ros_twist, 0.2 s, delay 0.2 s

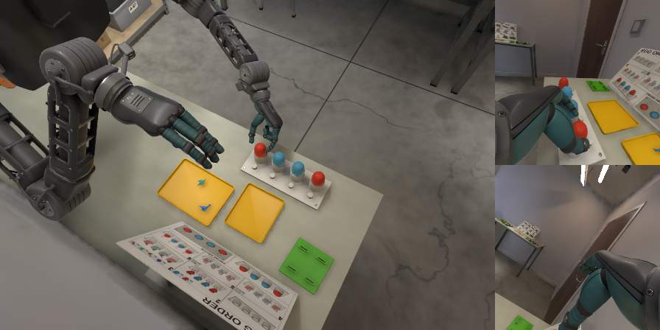R 587 -119 521, 50 1 -87, 87 0 50, 96, tips 15 -12 123, 21 106 124, 4 106 125, -13 107 122. L 545 148 99, 0 -68 -73, -100 1 0, 31, tips 15 -15 124, 15 -78 125, 6 -44 74, -10 -40 66. Base. Camera 842 -290 995, -29 35 -89, 85 53 -7

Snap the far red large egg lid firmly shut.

right_twist: {linear: {x: 0.000, y: 0.000, z: 0.000}, angular: {x: 0.00, y: 0.00, z: 0.00}}
right_gripper: {position: 0.096}
right_thumb: {thumb_x: 0.000, thumb_y: 0.000, thumb_z: 0.000}
right_index: {index_x: 0.000, index_y: 0.000, index_z: 0.000}
right_middle: {middle_x: 0.000, middle_y: 0.000, middle_z: 0.000}
right_ring: {ring_x: 0.000, ring_y: 0.000, ring_z: 0.000}
left_twist: {linear: {x: 0.106, y: 0.058, z: 0.166}, angular: {x: 0.78, y: -0.04, z: -0.18}}
left_gripper: {position: 0.031}
left_thumb: {thumb_x: 0.000, thumb_y: 0.000, thumb_z: 0.000}
left_index: {index_x: 0.000, index_y: 0.000, index_z: 0.000}
left_middle: {middle_x: 0.000, middle_y: 0.000, middle_z: 0.000}
left_ring: {ring_x: 0.000, ring_y: 0.000, ring_z: 0.000}
cmd_vel: {linear: {x: 0.000, y: 0.000}, angular: {z: 0.00}}
